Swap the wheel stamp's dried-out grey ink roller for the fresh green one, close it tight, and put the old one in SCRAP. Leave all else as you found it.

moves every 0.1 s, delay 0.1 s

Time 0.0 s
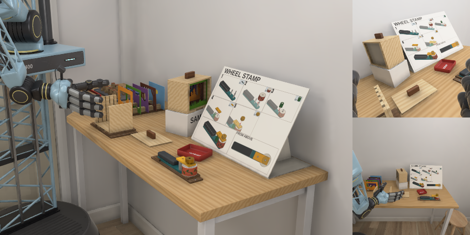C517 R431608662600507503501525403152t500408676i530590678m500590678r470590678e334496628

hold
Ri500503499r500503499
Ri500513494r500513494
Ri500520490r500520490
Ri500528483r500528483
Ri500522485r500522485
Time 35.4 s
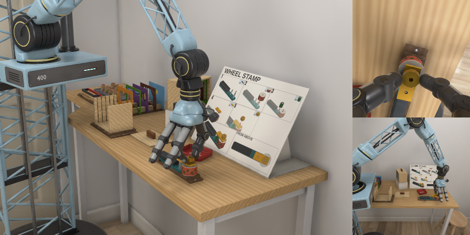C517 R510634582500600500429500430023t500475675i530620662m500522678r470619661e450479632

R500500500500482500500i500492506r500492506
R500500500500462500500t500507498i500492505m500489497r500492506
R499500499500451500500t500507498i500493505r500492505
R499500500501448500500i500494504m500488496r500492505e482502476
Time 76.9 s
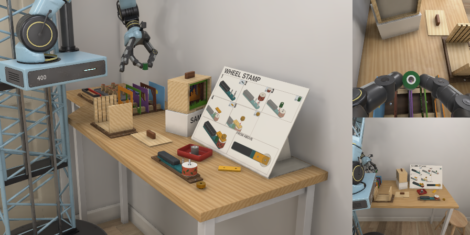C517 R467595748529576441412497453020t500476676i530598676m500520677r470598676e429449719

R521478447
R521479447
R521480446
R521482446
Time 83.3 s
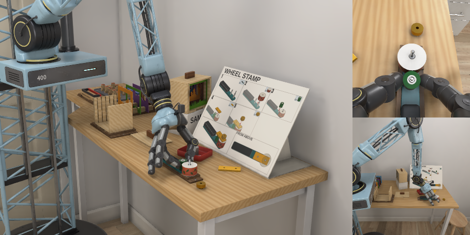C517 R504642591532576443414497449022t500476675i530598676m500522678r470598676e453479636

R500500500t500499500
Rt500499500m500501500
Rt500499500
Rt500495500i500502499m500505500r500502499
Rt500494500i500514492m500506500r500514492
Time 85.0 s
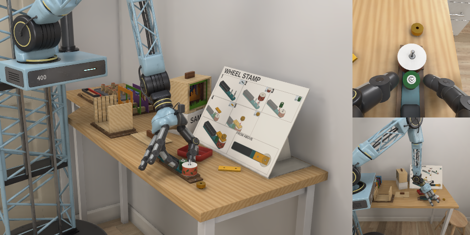C517 R504641591532576443414497449036t500469676i530620661m500529678r470625657e452477637

R500476503504493506500i500503497
R502479503505491508500i500506495
R505487502504493507500
R507496501503495506500i500505496
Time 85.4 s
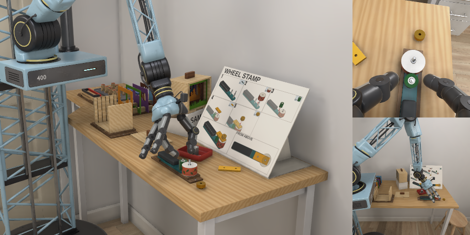C517 R504632592530581450420493440036t500469676i530620661m500529678r470625657e447468644

R509498501503495505500i500503497
R508498501503495505500
R507497500502496505500
R509498501502495504500
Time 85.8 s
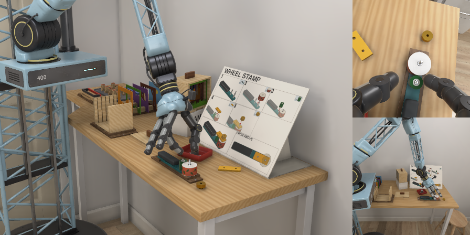C517 R508631593528585455425490434037t500469676i530624657m500529678r470625657e450468652

R508499501503495505500e513503523
R507498500503496505500e519505534
R508499502502496504500e523509542
R509499502502495504500e525514545
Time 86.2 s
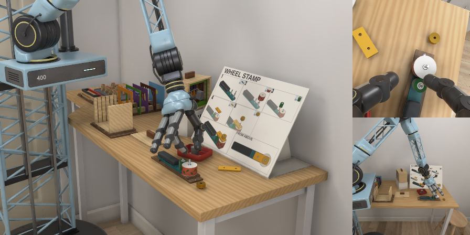C517 R511631593525589461431488429037t500469676i530625657m500529678r470625657e457470664

R508497500502495504500e524516545
R509496500502496503500e520515537
R508498501502496503500
R508499500501496504500
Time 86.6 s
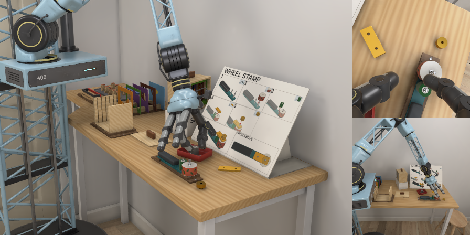C517 R515630594523591466437487424037t500469676i530625657m500529678r470625657e466476679

R507499499502496504500
R508498501502496503500e506508507
R507499500502496503500e505507504
R508499500502496504500e506508505
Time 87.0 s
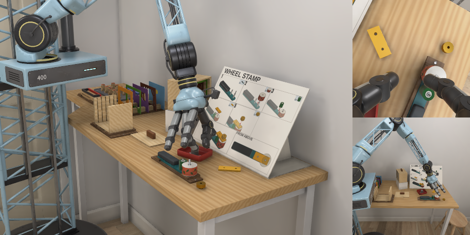C517 R519630594520593470442486419037t500469676i530625657m500529678r470625657e469480684

R511499501503495505500e508510505
R523497502507489508500e513518501
R534495501511482512500e517526493
R538495501512480513500
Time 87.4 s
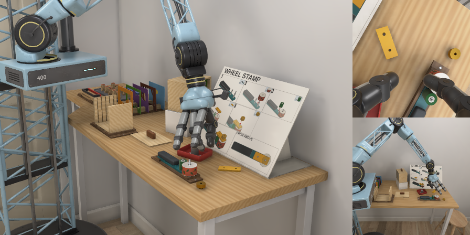C517 R526628595514597480455488411037t500469676i530625657m500529678r470625657e475488684

R536495501512481511500
R528495501510485508500
R521496500508489505500
R512498501505494502500
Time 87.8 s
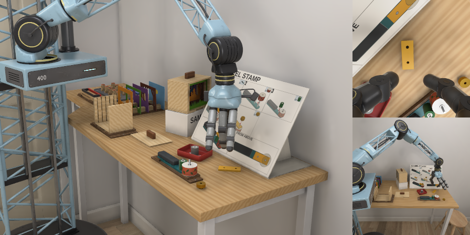C517 R540626596501600497480497402037t500469676i530625657m500529678r470625657e479497675

R504499499
hold
R500500500500500500500
hold
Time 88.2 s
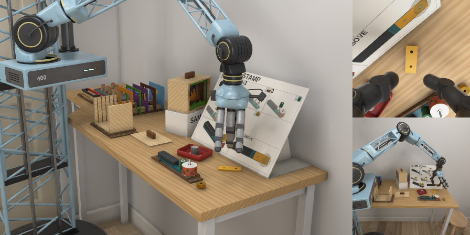C517 R542626596500600500484500401037t500469676i530625657m500529678r470625657e480498673

hold
Rt500494503m500506502
Rt500476507m500524505
Rt500457505m500544503
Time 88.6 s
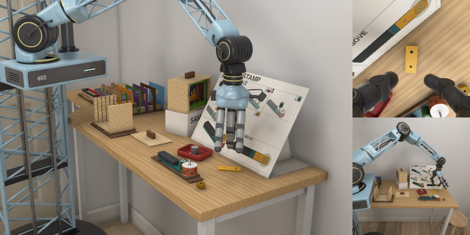C517 R542626596500600500484500401051t500462679i530625657m500537681r470625657e480498673

Rt500447498m500548499
Rt500459494m500539494
Rm500522495
Rt500488496
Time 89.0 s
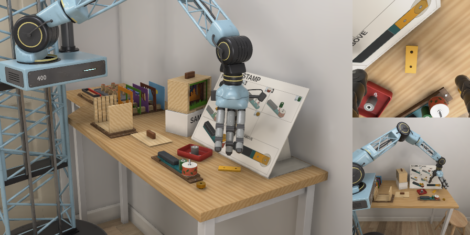C517 R542626596500600500484500401152t500412678i530625657m500587679r470625657e480498673

hold
Rt500498499m500499500
Rt500504500m500495500
Rt500508500m500492500
Rt500510500m500490500
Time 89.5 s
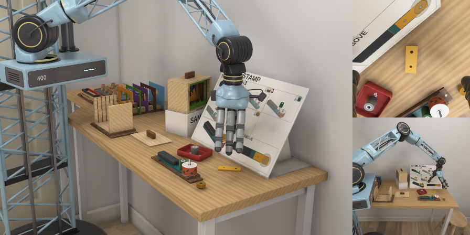C517 R542626596500600500484500401152t500411676i530625657m500587678r470625657e480498673

Rt500510499m500490499
Rt500509499m500490499
Rt500507500m500490500
Rt500506500m500490500
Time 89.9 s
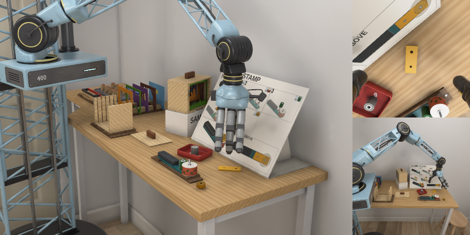C517 R542626596500600500484500401127t500423676i530625657m500573678r470625657e480498673

Rt500506500m500489500
Rt500507499m500489500
Rt500508499m500489500
Rt500508499m500489500
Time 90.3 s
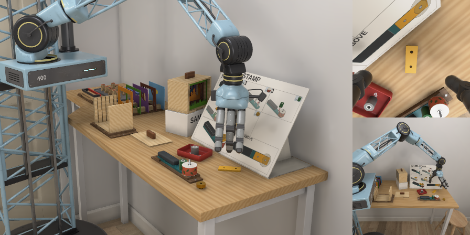C517 R542626596500600500484500401107t500430676i530625657m500560678r470625657e480498673

Rt500508500m500488500
Rt500509500m500488496
Rt500509500m500488490
Rt500510500m500489486
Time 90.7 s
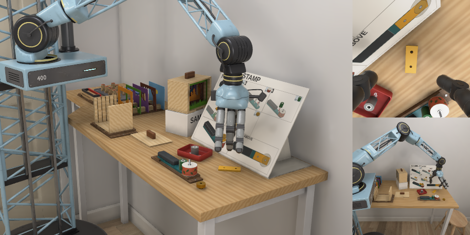C517 R542626596500600500484500401083t500439676i530625657m500545676r470625657e480498673

Rt500510500m500490486
Rt500509499m500491492
Rt500510494m500496496
Rt500511489m500497499
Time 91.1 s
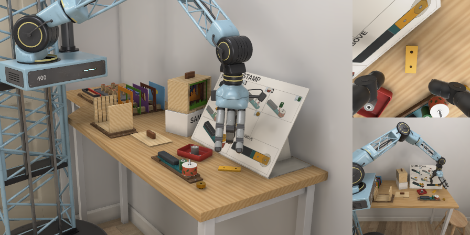C517 R542626596500600500484500401059t500450675i530625657m500532661r470625657e480498673

Rt500511485m500498500
Rt500510487m500498500
Rt500508494
Rt500498504i500497502m500495499r500498502
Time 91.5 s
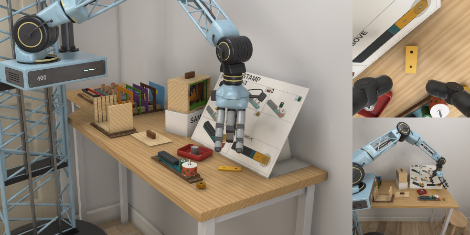C517 R542626596500600500484500401042t500464659i530625657m500530660r470625657e480498673

Rt500496503i500500501m500499500r500500499
Rt500499498m500501500
Rt500504496i500502499m500502500r500501499
hold
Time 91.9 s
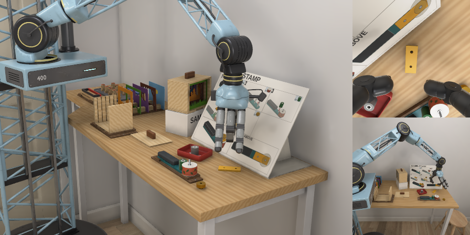C517 R542626596500600500484500401042t500463660i530624657m500529660r470621660e480498673

Rt500503499
Rt500503499
Rt500502500
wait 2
R500514500
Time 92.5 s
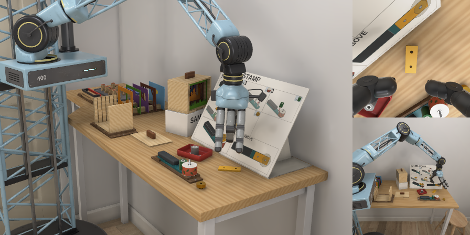C517 R542626596500600500484500401038t500468658i530625657m500529660r470623658e480498673

R500529500
R500536500
R499532500e509519496
R499519499
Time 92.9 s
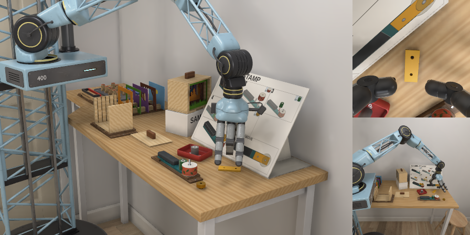C517 R542640596499600500484500401038t500468658i530625657m500529660r470623658e483506671

hold
R500499500
hold
hold
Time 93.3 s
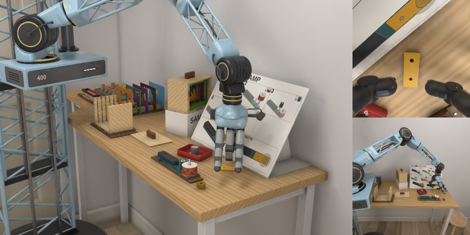C517 R542641596500600500484500401038t500468658i530625657m500529660r470623658e484507671

hold
R499510500
R499521500
R500522500
R500516500
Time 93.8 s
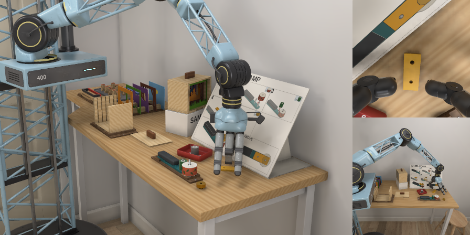C517 R542647596500600500484500401038t500468658i530625657m500529660r470623658e485511670

R500509500500500499500
R500505500
R500502500
hold
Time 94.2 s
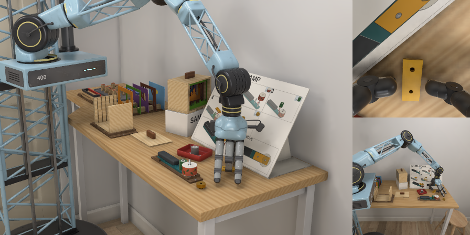C517 R542651596500600500484500401038t500468658i530625657m500529660r470623658e485512669

hold
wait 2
R499501500
hold
R500500500
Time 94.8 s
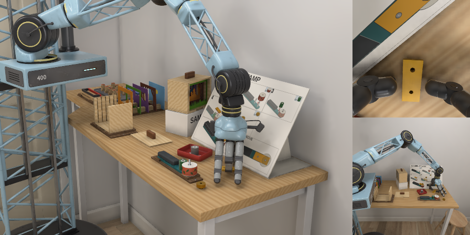C517 R542651596500600500484500401038t500468658i530625657m500529660r470623658e485512669

hold
R500500500
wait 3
Rt500503500m500497500
Rt500505500m500495500
hold
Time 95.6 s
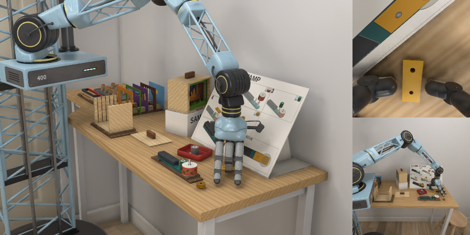C517 R542651596500600500484500401034t500470658i530625657m500527660r470623658e485512669

Rt500504500m500495500
Rt500503500m500495500
Rm500495500
Rt500503499m500495500
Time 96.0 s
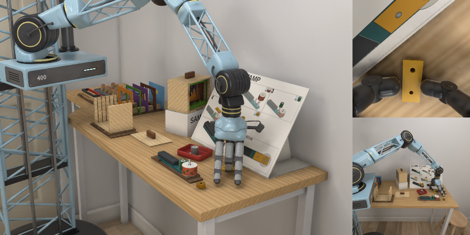C517 R542651596500600500484500401024t500474658i530625657m500521660r470623658e485512669

Rt500504499m500495500
Rm500495500
Rt500500499m500499500
Rt500501499i500498502m500496498r500499500
Rt500502498i500494505m500495497r500495504
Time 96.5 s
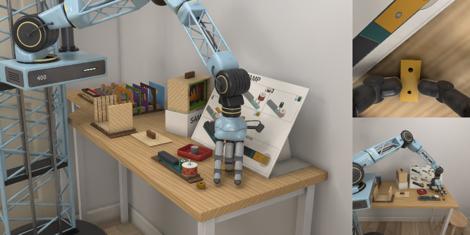C517 R542651596500600500484500401020t500475658i530625657m500519661r470623658e485512669

R500501500t500504498i500491507m500494497r500493506
Ri500492507r500495504
Rt500504499i500492506r500497502
Ri500492506r500496502
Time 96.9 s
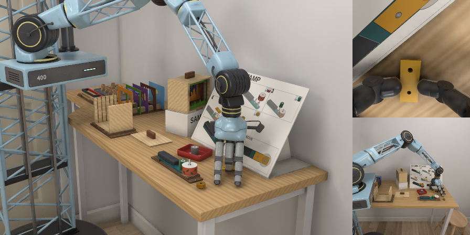C517 R542651596500600500484500401020t500475658i530616664m500518660r470615665e486512669

Rr500496503
Ri500494504r500493504
Rr500493505
R500501500r500495503
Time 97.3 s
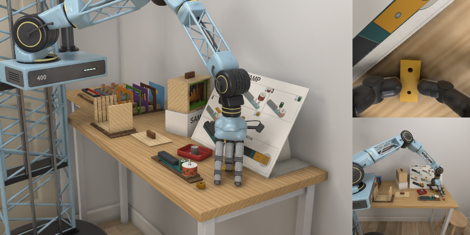C517 R542651596500600499484499401020t500475658i530612668m500518660r470612668e486512669

R500501501i500495503r500494504
hold
hold
R500501501i500495503
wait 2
R500501501i500495503
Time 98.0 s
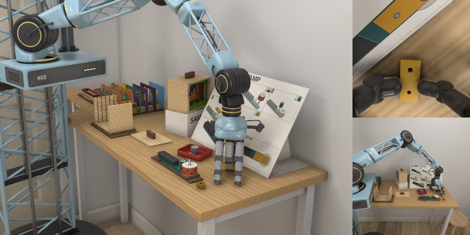C517 R542651596500600498484498401020t500475658i530608670m500518660r470609669e486512670

hold
R500500501
hold
R499501501
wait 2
R500497500501500500500
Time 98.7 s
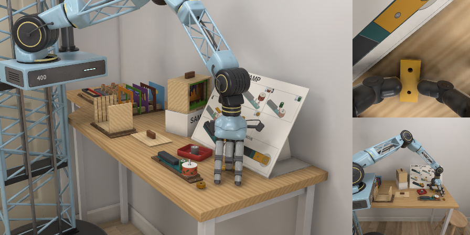C517 R542650596500600498484499401020t500475658i530607670m500518660r470608670e485512670

R500494501
R500491501502500500500i500496502
R500490500
R500490499
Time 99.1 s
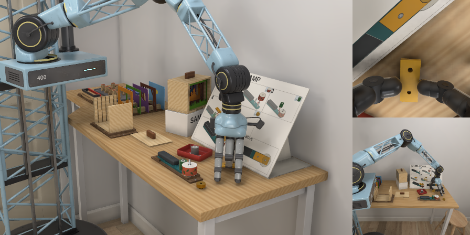C517 R542647596500600500484500401020t500475658i530603673m500518660r470605672e485510669

R499491500i500497501
hold
R500498499
hold
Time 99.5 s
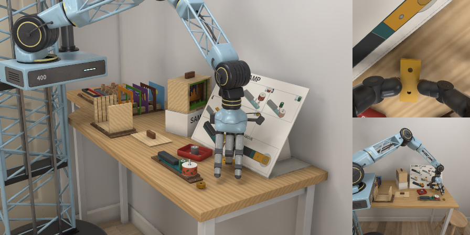C517 R542645596500600500484500401020t500475658i530599674m500518660r470605672e484508669

R500500500
R499499500
R500492500
R500484500
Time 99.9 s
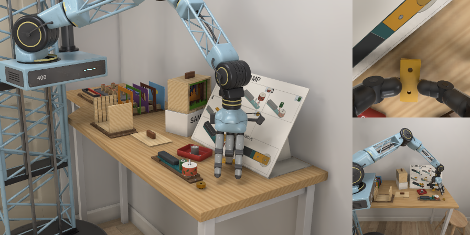C517 R542644596500600500484500401020t500475658i530599674m500518660r470605672e484508670

R499477501
R496473501500502500500
R484471504499508500500
R469471507499515499500e487469521
